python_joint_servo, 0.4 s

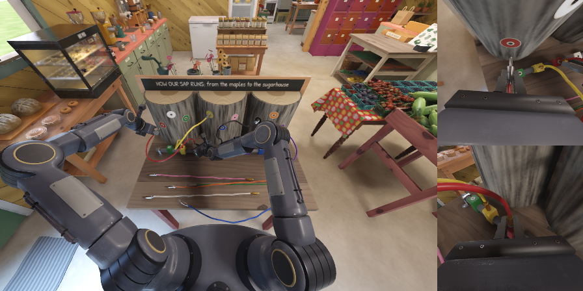R joints -11 74 14 83 -6 -24 146, 629 142 84, 65 58 -49, 67 -75 0, 12. L joints 43 46 43 75 -43 43 -19, 638 362 187, 47 -18 -87, -36 -93 0, 14. Torso joints 564. Base. Head 0 50. Camera 50 2 773, 64 0 -77, 0 -100 0
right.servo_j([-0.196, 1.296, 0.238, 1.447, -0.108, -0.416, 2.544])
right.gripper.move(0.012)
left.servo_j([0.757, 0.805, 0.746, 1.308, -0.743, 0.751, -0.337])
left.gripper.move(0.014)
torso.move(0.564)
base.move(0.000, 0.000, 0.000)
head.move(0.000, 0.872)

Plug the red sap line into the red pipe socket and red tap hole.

right.servo_j([-0.195, 1.339, 0.219, 1.406, -0.081, -0.349, 2.533])
right.gripper.move(0.000)
left.servo_j([0.753, 0.810, 0.745, 1.298, -0.743, 0.757, -0.339])
left.gripper.move(0.000)
torso.move(0.563)
